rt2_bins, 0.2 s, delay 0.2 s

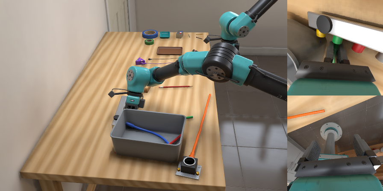R 544 -43 174, 0 0 -100, 28 -96 0, 94. L 801 385 26, -7 48 -88, 39 -80 -46, 12. Camera 135 1244 846, 48 -69 -54, -84 -54 -4

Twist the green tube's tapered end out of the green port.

0 128 128 128 128 128 128 0 126 128 128 152 140 130 254
